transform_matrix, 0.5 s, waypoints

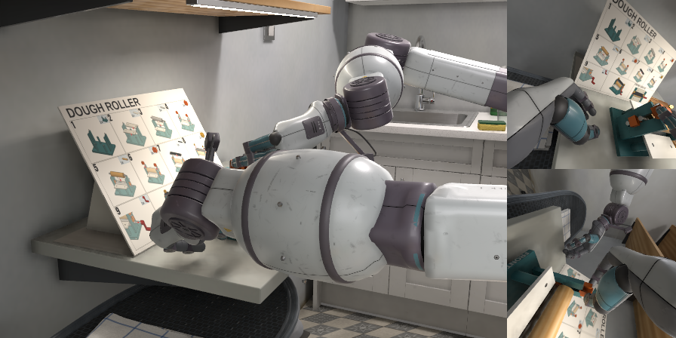R 688 343 1034, 92 -1 -39, 2 100 3, 8, tips 22 38 152, 23 78 154, 9 56 78. L 697 469 923, -6 -86 -51, -95 -10 28, 24, tips 22 -36 153, 30 -80 155, 6 -80 155. Base. Camera 235 1229 1249, 43 -87 -23, -90 -44 0
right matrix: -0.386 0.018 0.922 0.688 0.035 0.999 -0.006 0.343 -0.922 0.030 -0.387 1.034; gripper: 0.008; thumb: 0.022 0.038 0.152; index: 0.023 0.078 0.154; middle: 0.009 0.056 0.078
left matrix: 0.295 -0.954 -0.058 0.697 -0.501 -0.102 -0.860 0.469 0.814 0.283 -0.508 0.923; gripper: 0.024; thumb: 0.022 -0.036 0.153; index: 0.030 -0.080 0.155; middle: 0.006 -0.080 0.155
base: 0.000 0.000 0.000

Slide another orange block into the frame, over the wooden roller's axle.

right matrix: -0.382 0.018 0.924 0.688 0.056 0.998 0.003 0.344 -0.923 0.053 -0.382 1.011; gripper: 0.000; thumb: 0.025 0.059 0.145; index: 0.027 0.058 0.147
left thumb: 0.022 -0.036 0.154; middle: 0.006 -0.080 0.154
